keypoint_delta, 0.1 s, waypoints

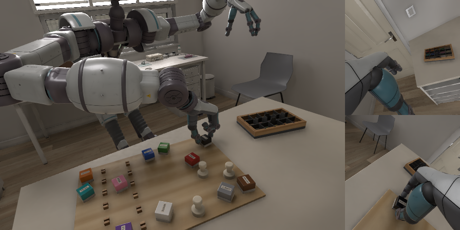R 76 385 586, 3 100 2, 85 -3 53, 20, tips 21 30 153, 22 87 155, 9 54 92. L 332 102 1063, 0 100 0, -70 0 71, 119, tips 22 14 152, 30 -130 154, 6 -130 154. Camera 425, -4 44 89, 100 10 0

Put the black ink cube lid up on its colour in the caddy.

R500503499504500504496500498t500503500i500497500m500499499 L500500501
